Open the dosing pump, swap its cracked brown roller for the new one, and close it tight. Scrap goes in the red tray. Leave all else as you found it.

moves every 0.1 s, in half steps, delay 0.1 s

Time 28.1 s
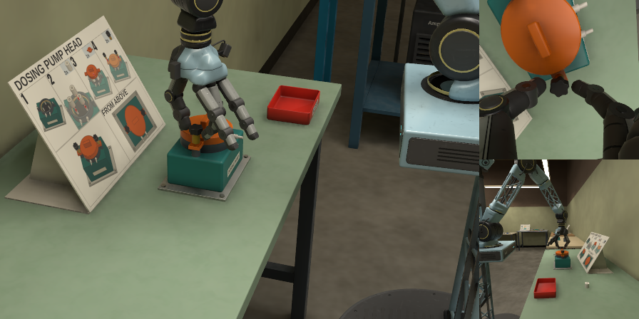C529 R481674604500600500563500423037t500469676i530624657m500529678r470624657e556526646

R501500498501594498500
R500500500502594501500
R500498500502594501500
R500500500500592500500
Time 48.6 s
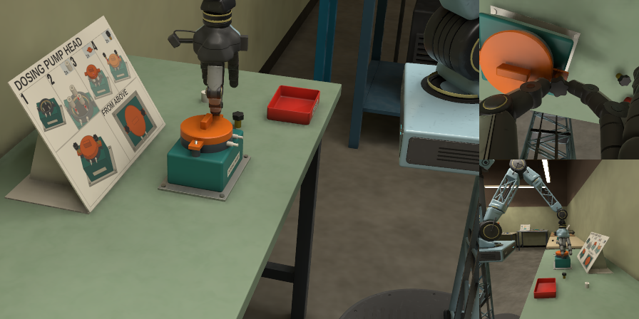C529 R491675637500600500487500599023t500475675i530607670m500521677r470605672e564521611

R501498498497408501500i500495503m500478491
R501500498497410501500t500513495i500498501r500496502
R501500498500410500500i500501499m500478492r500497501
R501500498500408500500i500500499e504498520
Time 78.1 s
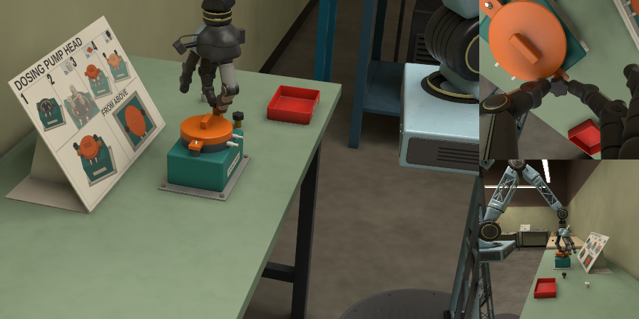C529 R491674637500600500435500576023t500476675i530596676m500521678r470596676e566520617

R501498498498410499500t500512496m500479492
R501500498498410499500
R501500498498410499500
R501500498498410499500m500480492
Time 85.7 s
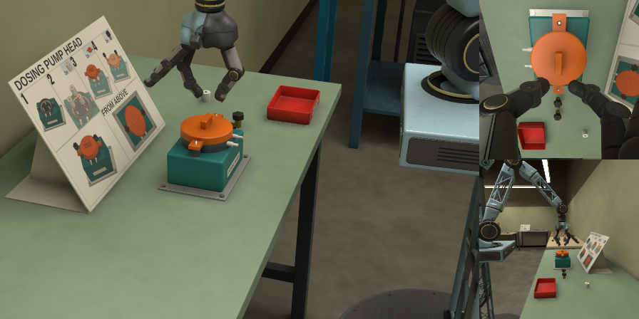C529 R486662621499600500404499527026t500474676i530622659m500523678r470625657e572517617

R499522496
R500506500i500503497
Ri500503497
hold
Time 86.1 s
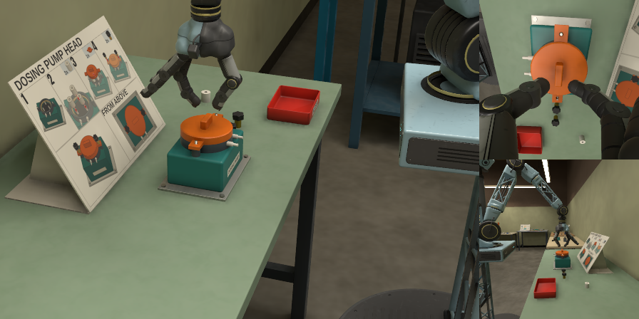C529 R486666620501600500404500526026t500474676i530622660m500523678r470625657e570518616

R500504500
R500514500t500503500i500503497m500495499r500499501
R500526500t500501500m500499500r500500499
R498536499t500503499i500503497m500495498r500499500
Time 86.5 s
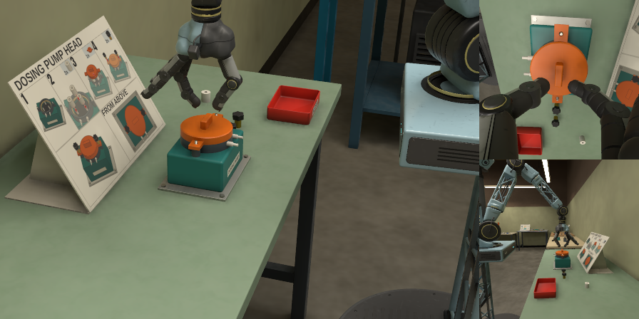C529 R486668620500600500404500526023t500475675i530621661m500522678r470624657e568519616

R500536500t500500501m500501500r500501499
R499530502i500503497m500502501
R499520502t500501500i500505495m500500501
R500508500t500505500m500497501
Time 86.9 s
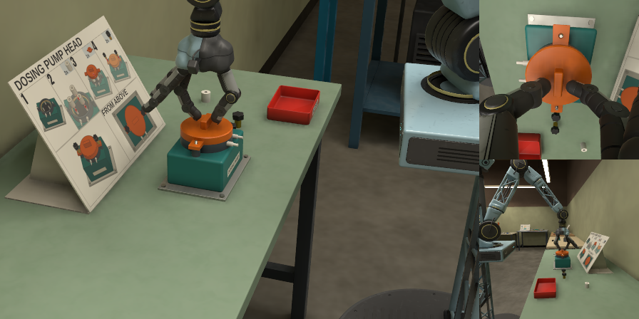C529 R485675620501600500404501526023t500476676i530619662m500522678r470625656e563521615

Rm500495500
Rt500505500m500495500
Rt500505500m500495500
Rt500504499i500505496m500494498r500498502
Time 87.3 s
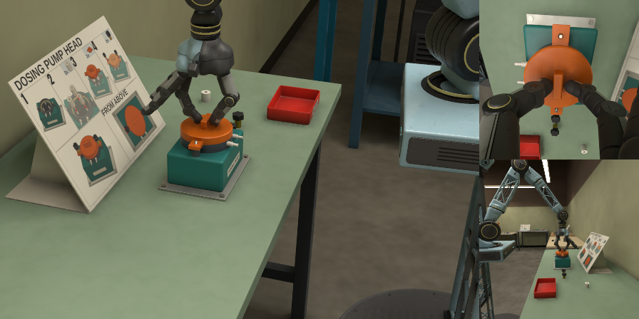C529 R486676620500600500404500526014t500480676i530619662m500517678r470625657e563521615

Rt500510496i500501499m500485493r500493506
R500494500t500512494i500496503m500482491
R500478500t500511495i500492506m500484492r500493506
R500456500t500514494i500493505m500480491r500492506
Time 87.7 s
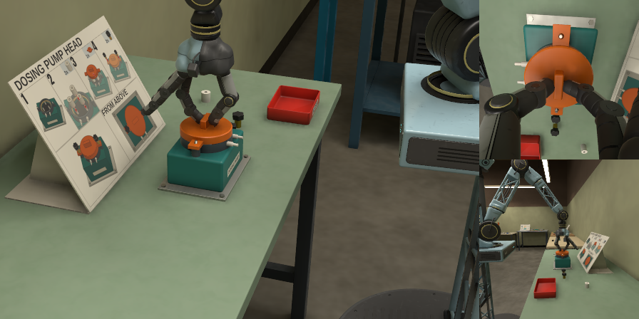C529 R485675620501600500404501526009t500482675i530615665m500514677r470619662e564521615

R499438496t500516494i500497502m500477490r500492506
R497438478t500516493i500499500m500475488r500492506
R487468437m500475489r500492505
R478500398t500515494m500476489
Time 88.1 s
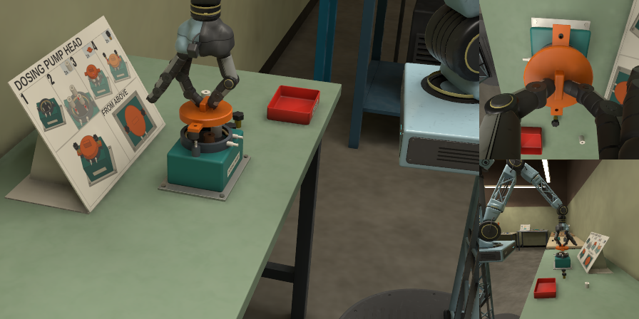C529 R485663616500600500404500527008t500483675i530605672m500514677r470611668e571518614

R474514380i500504497m500477489r500497502
R476516381t500514494m500478490r500496502
R477516383
R477524388t500513495m500479491r500497501
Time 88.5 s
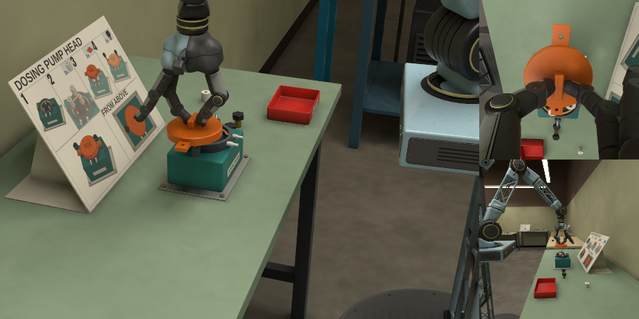C529 R480666591501600500404501527008t500483675i530602674m500514677r470604672e565522604

R480540399r500497502
R484560419r500496502
R489578450m500480491
R495588475t500512495r500498500
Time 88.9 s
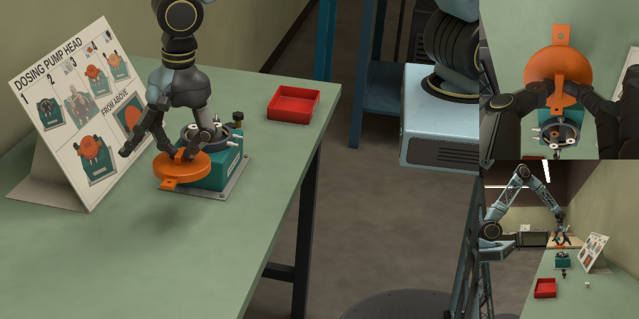C529 R475676570501600501404501526008t500483675i530602674m500514677r470599675e555530593

R500590494m500481492r500498500
R500584500i500506496r500497501
R501568503
R501546504
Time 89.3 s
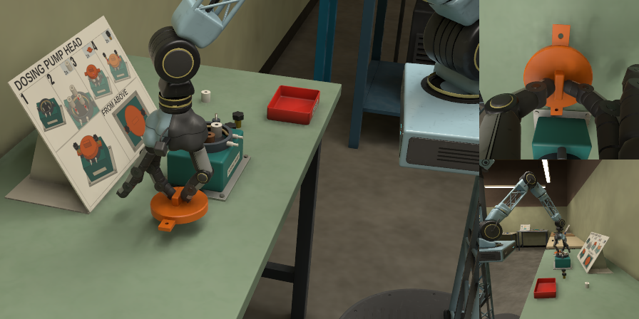C529 R475695568501600500404501526008t500483675i530602674m500514677r470596675e545539589

R501528503
R501518503
hold
Rt500507497i500503498m500488495
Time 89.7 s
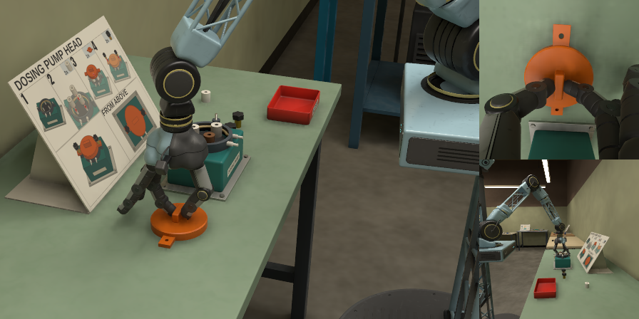C529 R475701568501600500404501526008t500483675i530603674m500514677r470595676e543541588

R499502502t500502499i500501499m500497499
Rt500499500i500501500m500501500
hold
Rm500501500
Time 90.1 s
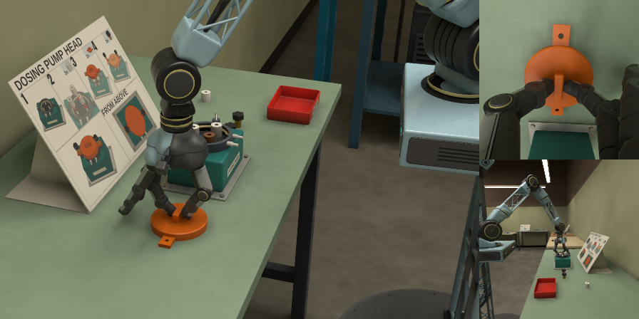C529 R475701568500600500404500526012t500481675i530602674m500516678r470595676e543541588

Rt500499500m500501500
Rt500496500i500504498m500505500r500505497
Rt500492500i500511492m500508500r500515492
Ri500511492r500520488
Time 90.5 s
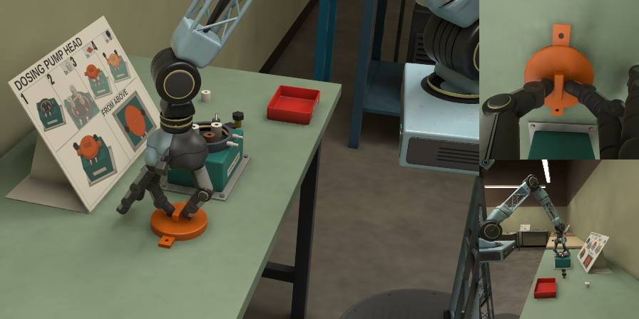C529 R475701569500600500404500526019t500478675i530607671m500520678r470600673e543541588

Rt500496500i500515489m500504500r500519488
Ri500515489r500515489
hold
R500492500i500505495r500506495
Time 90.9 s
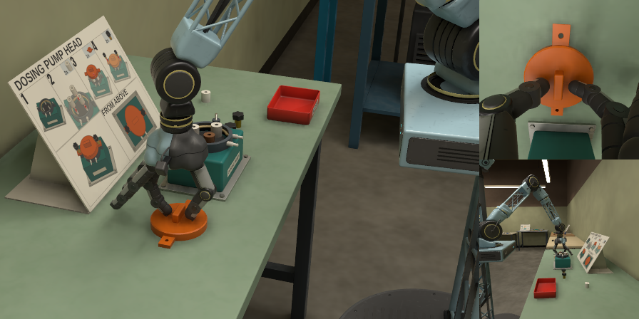C529 R475701569500600500404500526027t500474676i530620661m500524678r470621660e543541588

R500476500i500504496e518488495
R502456501t500498500m500502500r500502498e529478501
R503438503
R505430523500494500500i500502499r500501499
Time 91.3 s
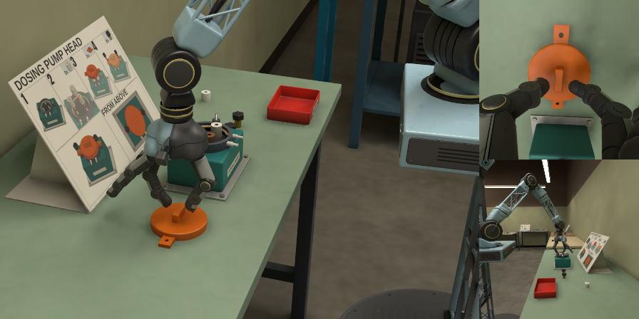C529 R475692569500600500404500526029t500473676i530623658m500525678r470624657e548536590

R516434560500478500500
R524442588500466500500
R528446602500462500500
R530448602501462498500
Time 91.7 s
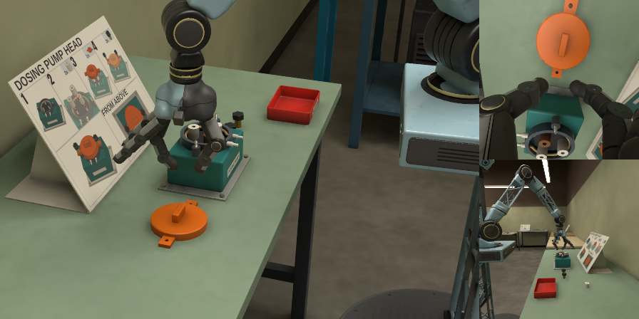C529 R480679586499600499400499504031t500472676i530625657m500526678r470624657e558526603

R529448604501462498500
R526454601501462498500
R525468592501464498500
R520488574501472498500
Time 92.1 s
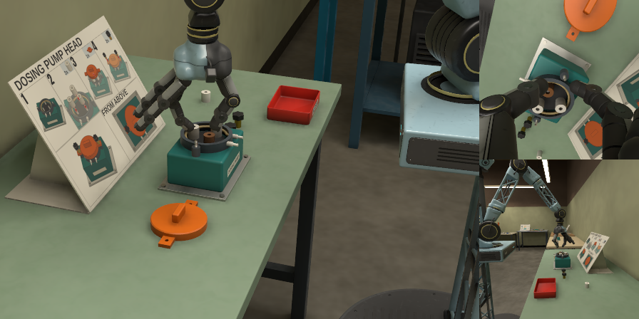C529 R486670607499600499403499476031t500472676i530625657m500526678r470624657e567519617

R510514541501486498500
R504528514
R499520502
hold
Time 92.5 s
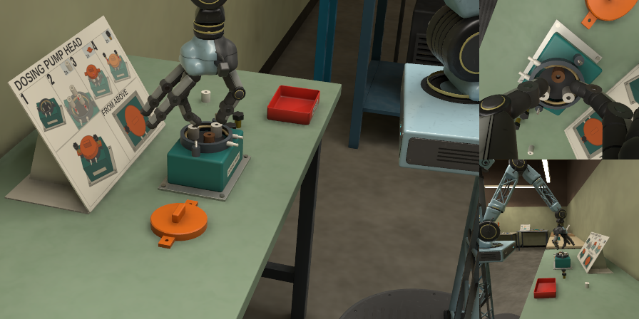C529 R487673613500600500405500469031t500472676i530625657m500526678r470624657e566520619

hold
hold
R501520498
R503538499
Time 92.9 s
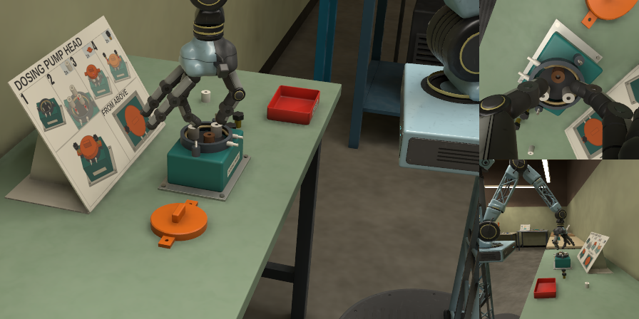C529 R487674613500600500405500470031t500472676i530625657m500526678r470624657e565520619

R500542500
R500532500t500501500m500499500
R502518501t500504500m500496500
hold
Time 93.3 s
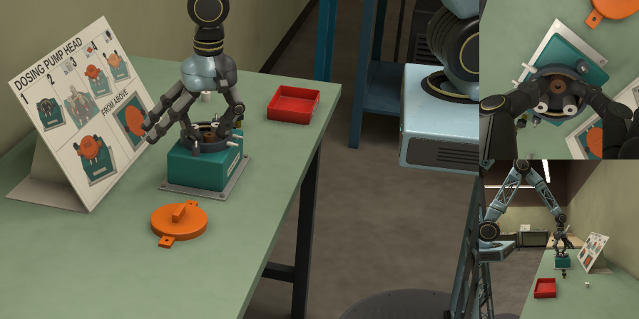C529 R487682613500600500405500470028t500473676i530625657m500524677r470624657e560523618

Rt500504500m500497501
Rt500504500m500496500
Rt500505498i500499501m500492497r500498502
Rt500513495i500495504m500480491r500495504
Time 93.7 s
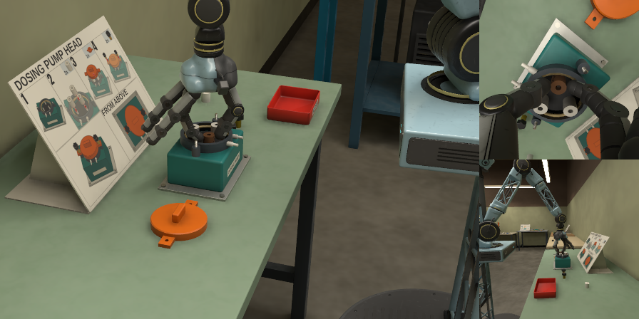C529 R487682613500600500405500470021t500476676i530625657m500520678r470624657e560523618

R500496500t500516494i500492507m500477490r500493506
R500480500t500516494i500493506m500477490r500492506
R500460500t500518493i500492506m500475489r500492506
R500442500i500492506r500492506
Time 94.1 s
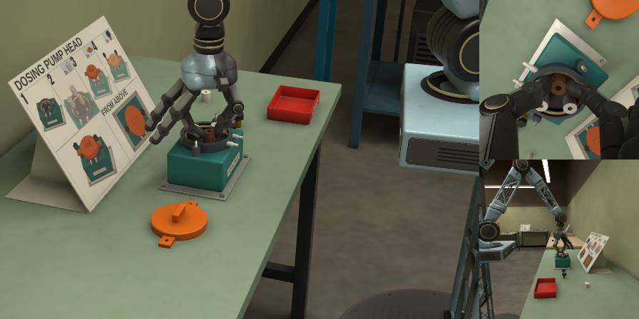C529 R487677613500600500405500470018t500478675i530616664m500518676r470615664e563521619

R504438508500496500500t500519493i500492506m500474489r500492505
R522458543500486500500t500518493i500492505r500492505
R541484581500474500500i500495503r500492505
R555504602500468500500t500516494m500474489r500492505
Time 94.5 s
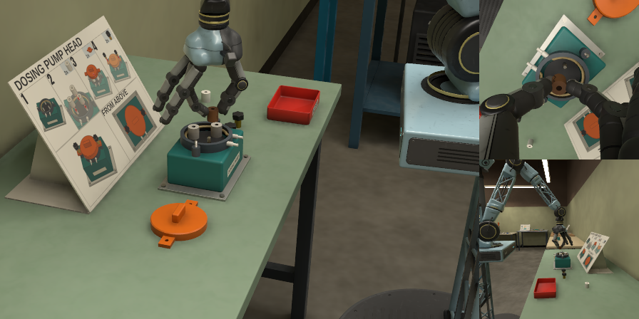C529 R492668622500600500409500460018t500478675i530606671m500519677r470606670e573517624

R559512605500468500500i500496502m500476490r500492504
R556516606501468498500t500515494i500495503r500491504
R556518606501466498500i500495503m500477490
R558516607500466500500t500514495i500496502r500496502
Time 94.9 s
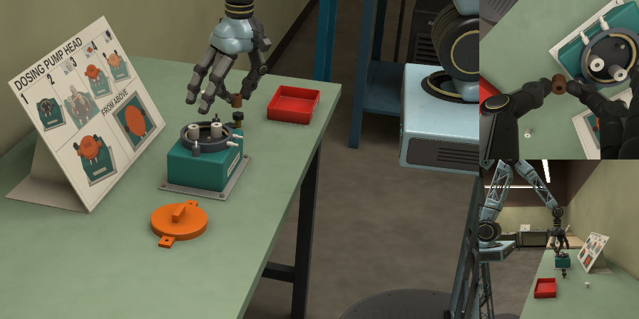C529 R504672645500600499422500438018t500478675i530602673m500519677r470596675e578515633

R560514608502466501500
R558516607503466499500m500478491
R556518606501466498500i500498501e504502533
R556518606500466500500i500497501e503502537
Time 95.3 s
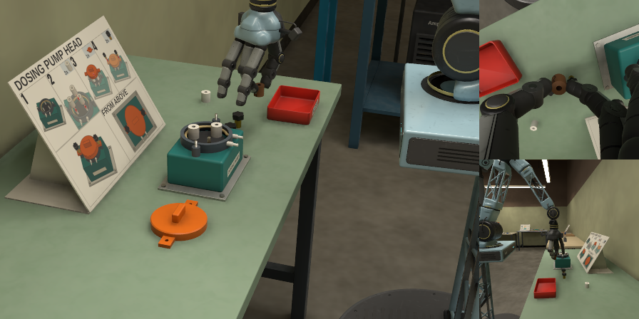C529 R517675669500600499441499420018t500478675i530599675m500519677r470595676e581514641

R558516607502466501500
R558516607503466499500
R555518604503466499500t500513495i500498501m500479491
R550526594502470501500
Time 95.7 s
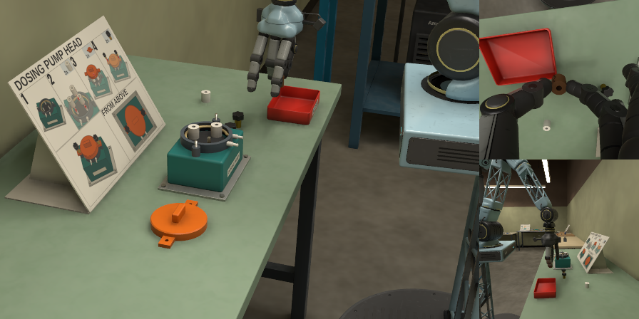C529 R530679692500600499464499407018t500478675i530596676m500519677r470594676e582516652

R542534577502474501500
R525540546
R509538518503496499500
R501524503
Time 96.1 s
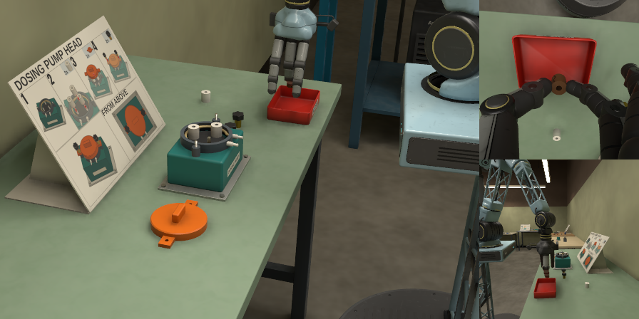C529 R536687703500600499475499403018t500478675i530595677m500519677r470594676e579519662

R500506500
hold
hold
R501514498
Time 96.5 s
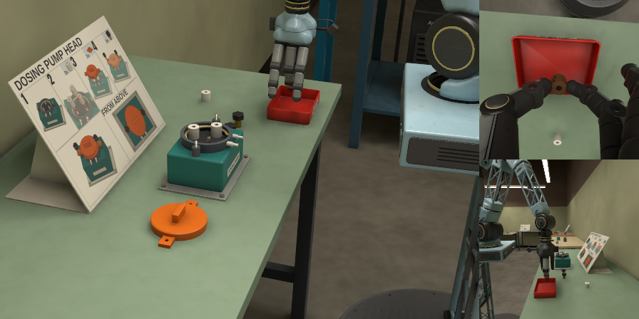C529 R536688703500600500475500403018t500478675i530595677m500519677r470594676e578520662

R503530497
R503544497
R503548497
R505542497
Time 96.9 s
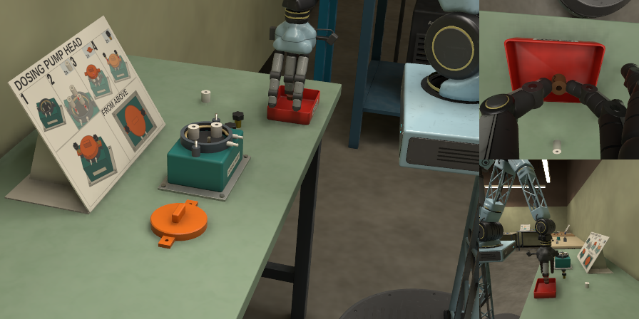C529 R536697703500600500475500403018t500478675i530595677m500519677r470594676e572524668

R505528497
R503518499
R501514498
R498508499
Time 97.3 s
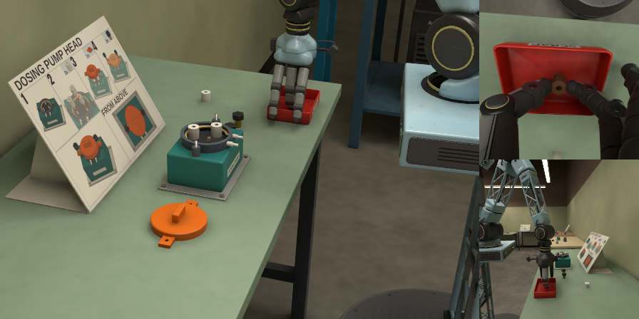C529 R537702703500600500475500403018t500478675i530595677m500519677r470594676e569526671

R500502500t500510496m500484494
Rt500504499m500494498
Rt500499500m500501500
hold
